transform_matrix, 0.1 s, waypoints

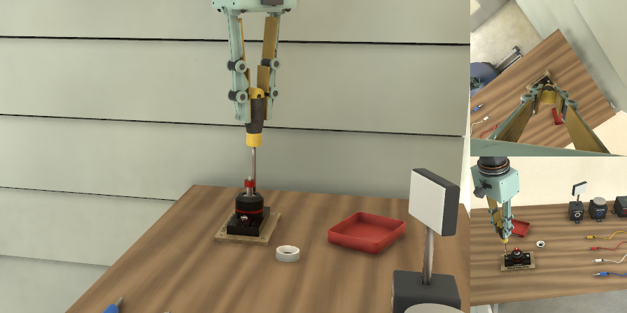R 777 -423 1056, 1 0 -100, 71 -70 1, 30. Camera -237 -620 1234, 94 21 -25, 22 -98 0
matrix: 0.703 0.711 0.012 0.777 0.711 -0.703 -0.003 -0.423 0.006 0.010 -1.000 1.056; gripper: 0.030

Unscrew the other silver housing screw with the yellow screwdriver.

matrix: 0.544 0.839 0.001 0.776 0.839 -0.544 -0.003 -0.423 -0.002 0.002 -1.000 1.054; gripper: 0.021
